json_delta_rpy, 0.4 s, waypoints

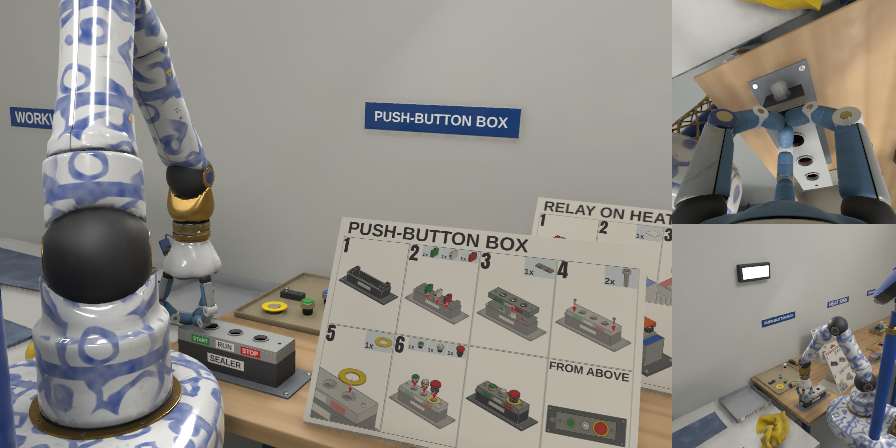R 387 75 63, -1 0 -100, 48 -88 -1, 4, tips 0 -8 131, 12 4 132, -7 6 131. Base. Camera -470 -409 468, 94 26 -23, 28 -96 3

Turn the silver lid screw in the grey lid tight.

{"arm": {"position": {"x": -1.8, "y": -0.5, "z": -2.3}, "rotation": {"roll": -0.4, "pitch": 0.2, "yaw": -3.4}, "grip": 0.12, "thumb": {"thumb_x": 1.0, "thumb_y": 19.0, "thumb_z": -17.0}, "index": {"index_x": -31.0, "index_y": -11.0, "index_z": -31.0}, "middle": {"middle_x": 22.0, "middle_y": -19.0, "middle_z": -28.0}}, "base": {"forward": -0.1, "left": 0.0, "turn_left": 0.0}}
